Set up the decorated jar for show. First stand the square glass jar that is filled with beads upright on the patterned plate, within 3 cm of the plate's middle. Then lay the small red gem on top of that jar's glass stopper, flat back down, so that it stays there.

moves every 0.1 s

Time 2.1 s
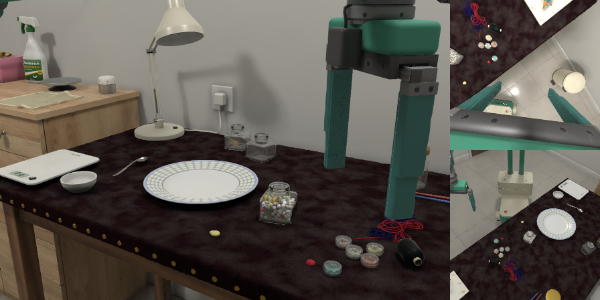C518 R539547361500600500521500402128e450492327

R500500500500500500474
R499501506500501500500
R498504516500502500500
R497507528500504500500
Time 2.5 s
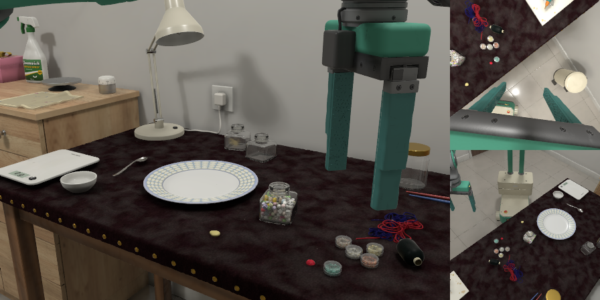C518 R538548366500600500519500402102e450493328

R496509538500506500500
R496511546500507500500e510508516
R495512549500508500500e511507519
R494512550500509500500e511509521
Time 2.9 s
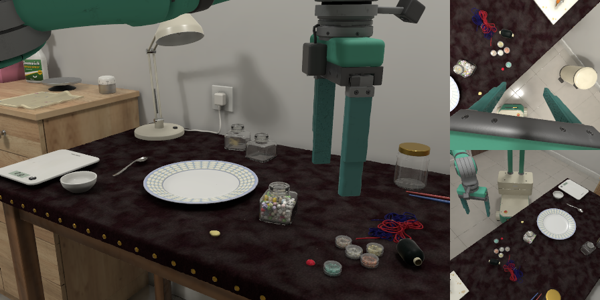C518 R536553386500600500507500400102e454496334

R494512550500510500500e512510523
R495512550501510500500e512509525
R495512550501510500500e512509526
R494512550500510500500e511509528
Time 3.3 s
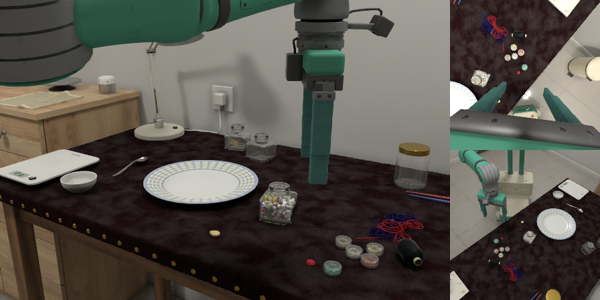C518 R534559409500600500492500400102e460500345

R494513550500510500500e511509530
R495514550501510500500e510509531
R495515549501510500500e509509532
R495517548500509500500e508509533
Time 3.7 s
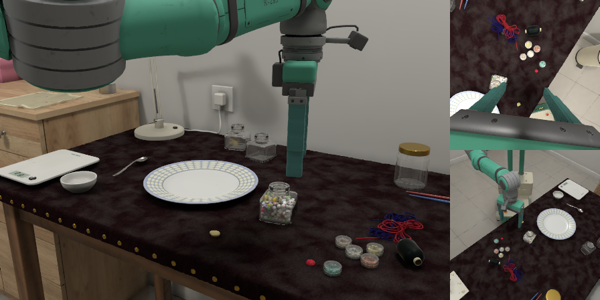C518 R531565430500600500476500403102e464504359

R495519548500509500500e507509534
R495520545500508500500
R496522540500507499500
R496522533501505499500
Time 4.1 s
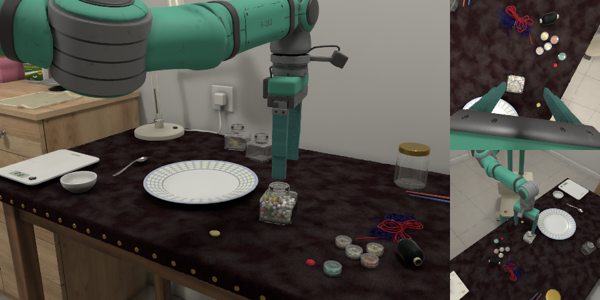C518 R530575450500600499465499406102e467509375

R496520524
R497516515
R498512512
R500507509
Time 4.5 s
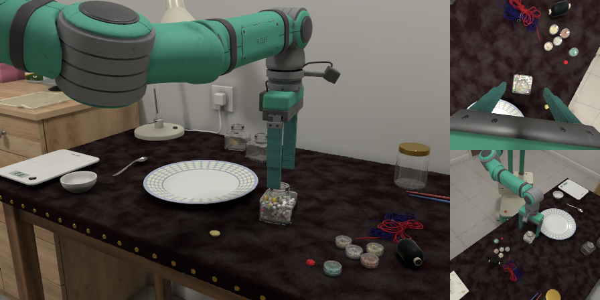C518 R529581455500600500464500407102e466513380

R499503506
hold
Re501496498
hold
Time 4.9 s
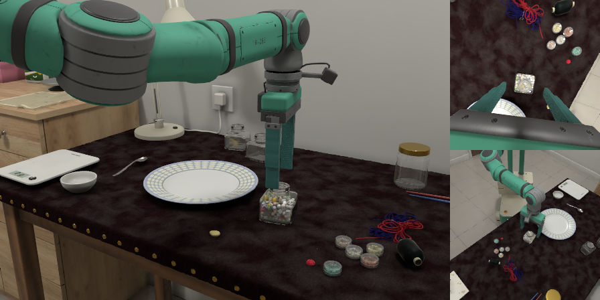C518 R528582456500600500464500407102e466513382

R501499498
hold
R500505500
R500513500
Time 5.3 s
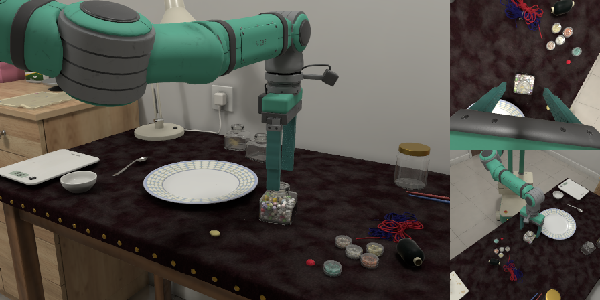C518 R529583456500600500464500407102e466513381

R500522500
R500527500
R500527500
R499523500
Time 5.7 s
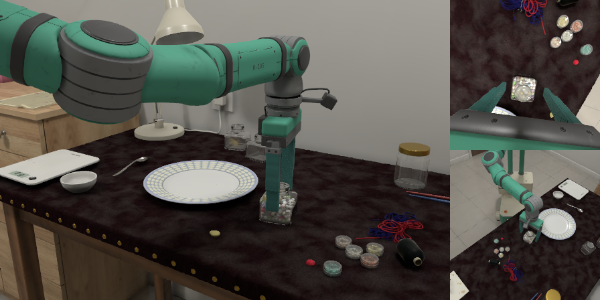C518 R528595456500600500464500407102e465518383

R499518500e498505502
R500512500
R501507500
hold
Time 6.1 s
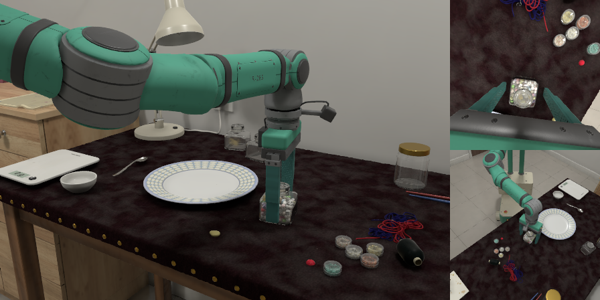C518 R529599456500600500464500407102e464520384

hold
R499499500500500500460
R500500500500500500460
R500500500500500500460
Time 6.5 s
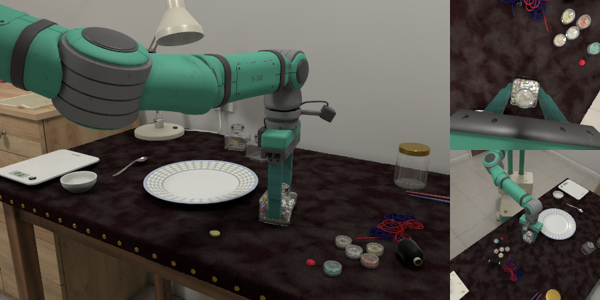C518 R529599456500600500464500407067e464520384

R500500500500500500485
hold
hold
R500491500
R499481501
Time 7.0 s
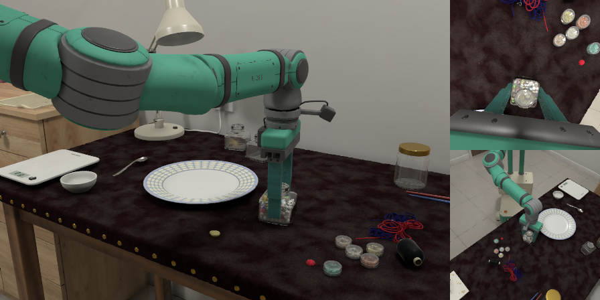C518 R528598456500600500464500407067e464520383

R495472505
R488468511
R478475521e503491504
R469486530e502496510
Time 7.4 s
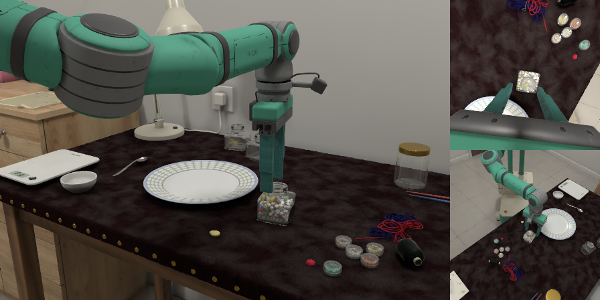C518 R523586461501600500464501407068e466516383

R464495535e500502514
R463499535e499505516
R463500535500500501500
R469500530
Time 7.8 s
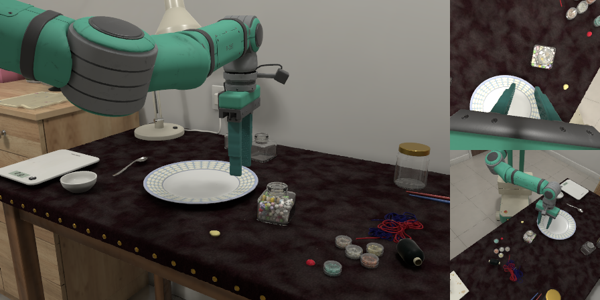C518 R507585477500600500464500407052e465518389

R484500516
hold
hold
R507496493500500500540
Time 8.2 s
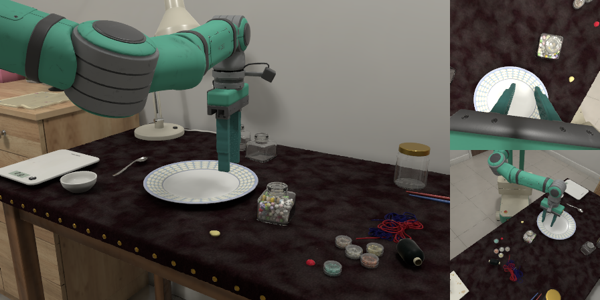C518 R503585481500600500464500407052e465519392

R515492485500500500540
R524490476500501500540
R529490470500501500514
R532493467e503490483
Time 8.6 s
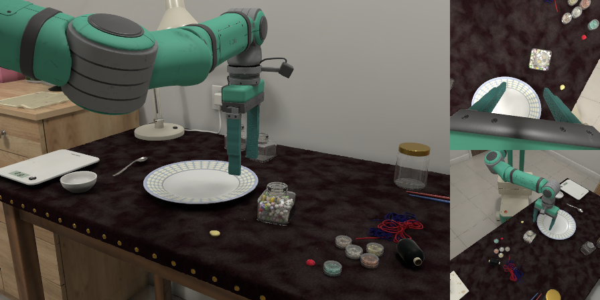C518 R513581471500600500463500407102e466516386

R531497468e502490485
R528500472
R522503478
R515504484500501500500
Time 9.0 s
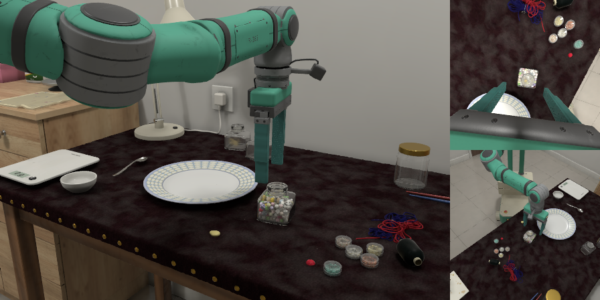C518 R524581459500600500464500407102e466513382

R510503489
R505501495
hold
hold
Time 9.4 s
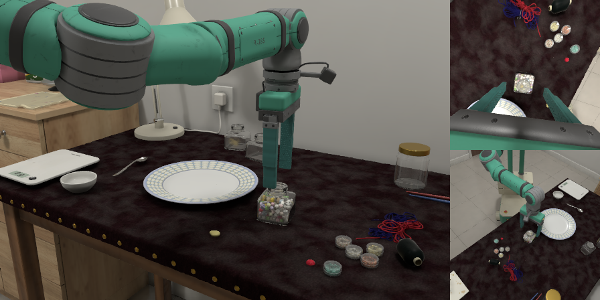C518 R527581456500600500463500407102e466513381

hold
R500509501
R500519502
R500527502e497510504
R500530501e497511504
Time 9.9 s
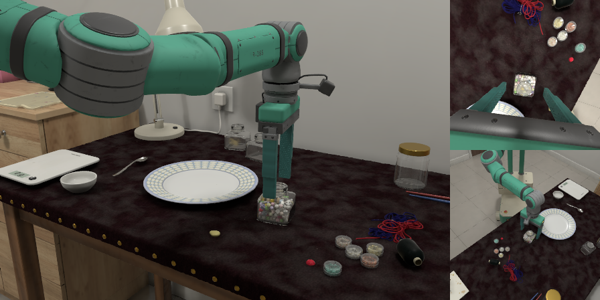C518 R527588457500600500463500407102e465516382

R500529501e496512504
R500524500
R500516500
R500511500
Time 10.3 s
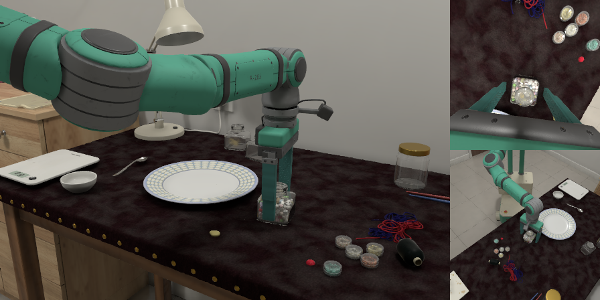C518 R527599457500600500463500407102e464521384

R500506500
hold
hold
R500499500500500500460
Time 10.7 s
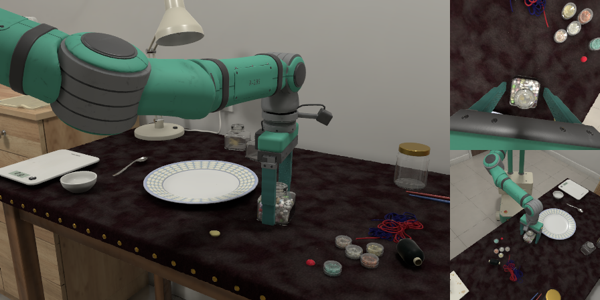C518 R527601457500600500463500407102e464522384

R500499500500500500460
R500500500500500500465
hold
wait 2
R500491500
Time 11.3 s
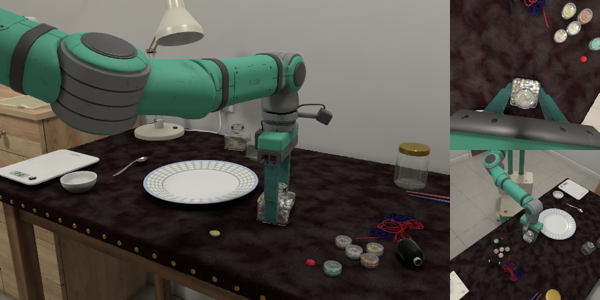C518 R527601457500600500463500407067e464522384

R500481501
R496471506
R488468512e505487498
R478474522e503491502
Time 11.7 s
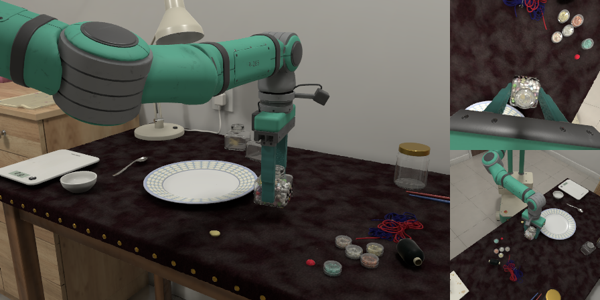C518 R525590460500600500463500407067e465518383

R469485530e501498508
R464494535e500503513
R464498536e499505516
R464499536e498506518
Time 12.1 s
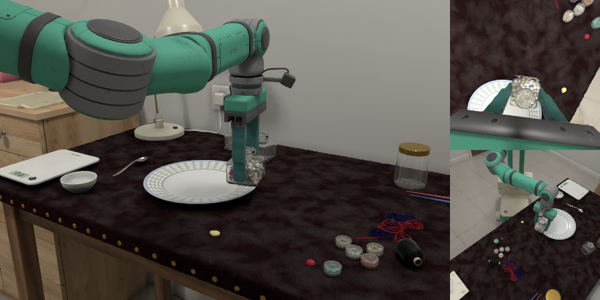C518 R510586474500600500463500407067e465518388

R464499536e498506520
R465500534e498505521
R466502533e497505521
R470507529e496507519
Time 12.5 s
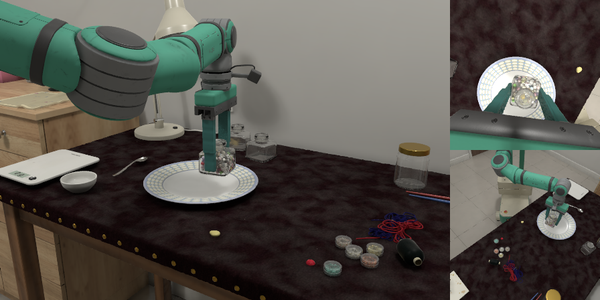C518 R494587489500600500463500407067e464521397

R477512523e495508516
R485515515e495509511
R490517509e495509507
R495515504e497507503
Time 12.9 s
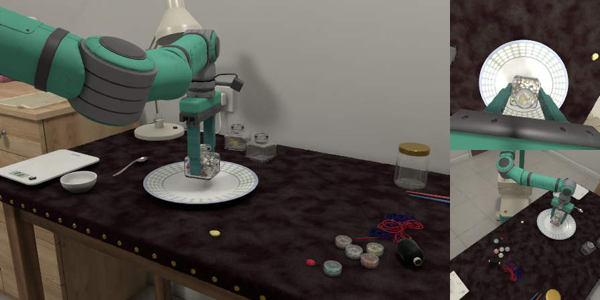C518 R487593496500600500463500407067e462525403

R499510502
R500504500
R500501500
hold
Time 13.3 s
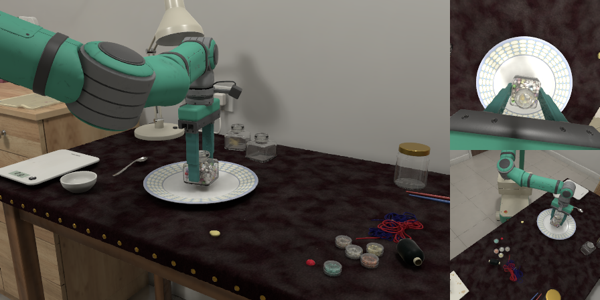C518 R486596497500600500463500407067e461526403

R500499500
hold
R500501500
R500504500
R500505500
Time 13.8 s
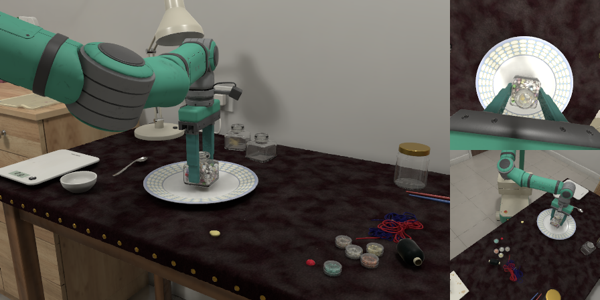C518 R486597497500600500463500407067e461527403

R500505500
R500504500
R500503500
R500503500
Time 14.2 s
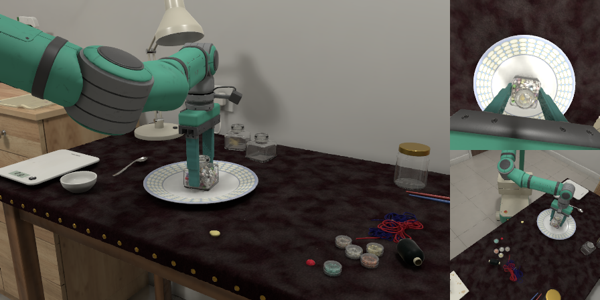C518 R486599497500600500463500407067e461528403

R500503500
R500499500
hold
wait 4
R500500500500500500531
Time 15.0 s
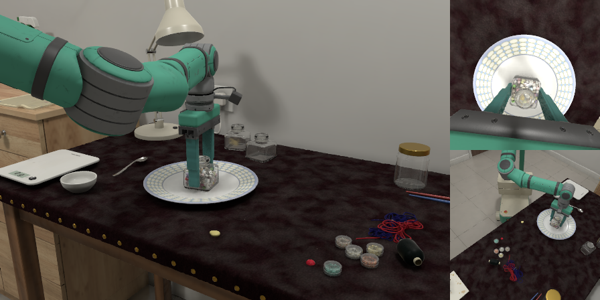C518 R486600497500600500463500407067e460528403

hold
hold
hold
R500498500
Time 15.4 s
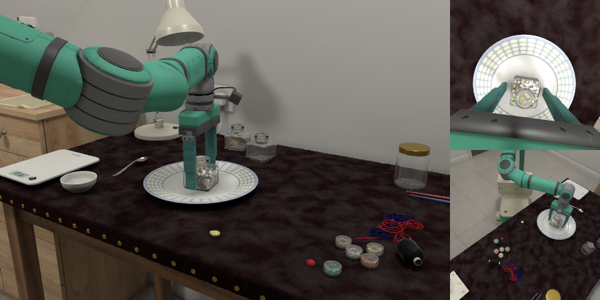C518 R486600497500600500463500407098e460528404

R500491500
R500481500
R500470499
R502463497e508482497
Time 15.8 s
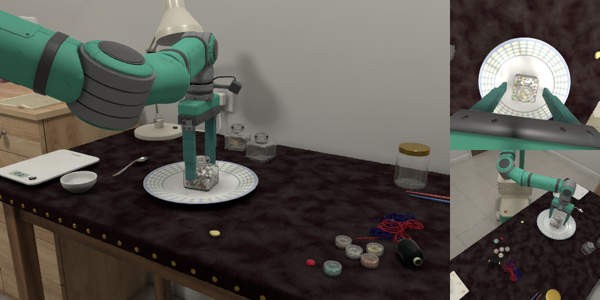C518 R486592497500600500463500407098e462525403

R509465486e509482488
R517472473500501500500e507487477
R523485462500503500500e504494469
R526498457500504500500e501500466
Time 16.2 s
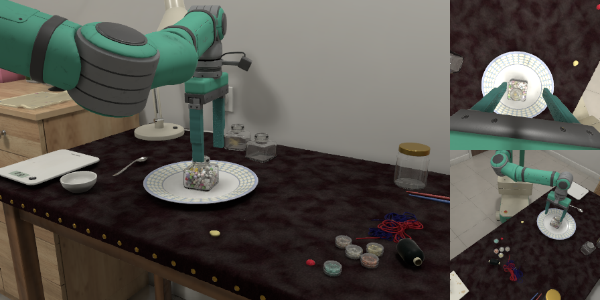C518 R493580486500600500461501408098e465519394

R527504455500505501500e499502467
R527504456499506501460e497502469
R527504456499507500460e497502470
R527505456500507500460e496501470
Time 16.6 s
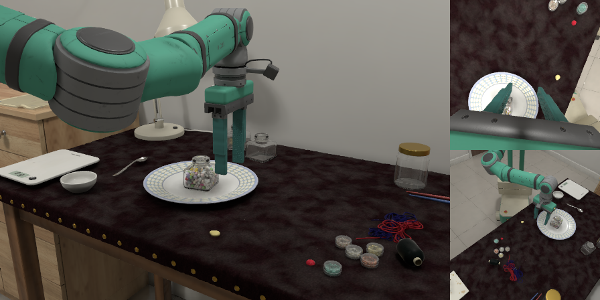C518 R505581467500600500453500412058e464520379

R527505455500507500482e496500472
R527504456499507500500e495500475
R527504456499507499500e495499477
R527504456500507499500e495499478
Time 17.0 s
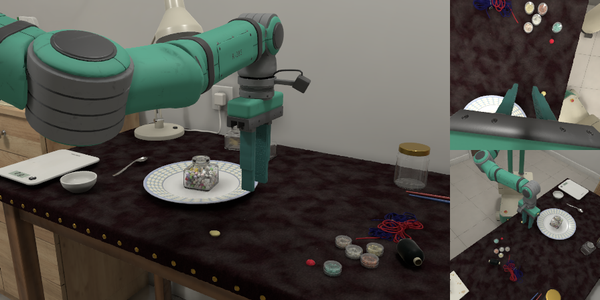C518 R517584447500600500444500417040e462520368

R527504456500507500500e495498480
R527505456500507500500e496497483
R526509458500506500500e496498485
R524513461500505500500
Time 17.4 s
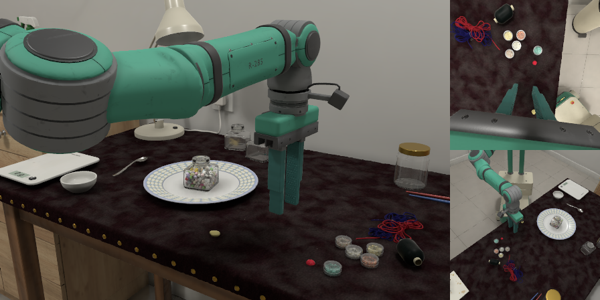C518 R529586428499600501435500424040e460520360

R520517467499503499500
R516520474499502499500
R511521482
R507520488
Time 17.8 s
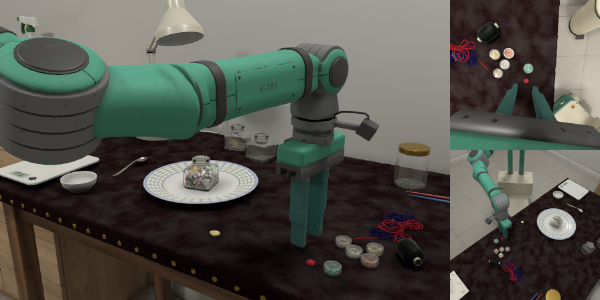C518 R536595416499600500433500426040e458522358

R505516493
R503511496
R501505498
R500501500
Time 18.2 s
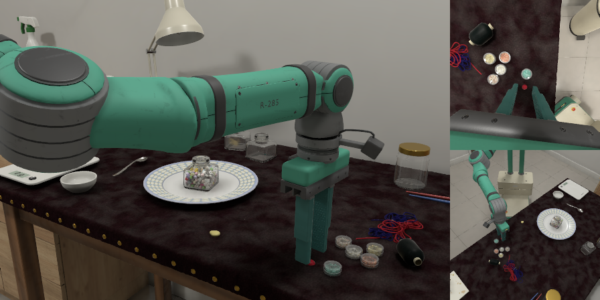C518 R537600413500600500433500426040e457524359

hold
hold
R500501500
R500504500e501498499
R500505501
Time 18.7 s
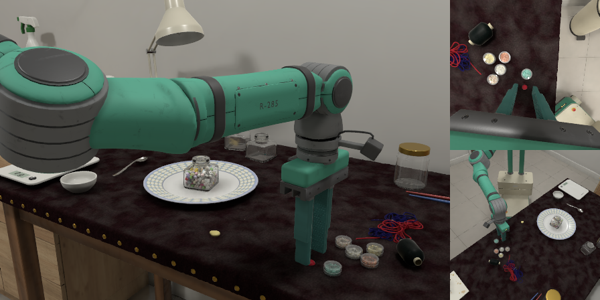C518 R537601414500600500433500426040e458524359

R500505500
R500506501
R500505500
R500504500
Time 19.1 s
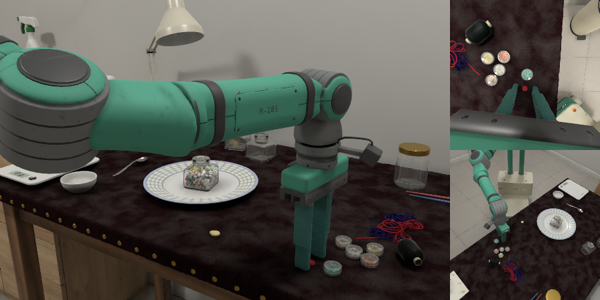C518 R537603414500600500433500426040e457525359

R500504500
R500504500
R500504500
R500500500
hold
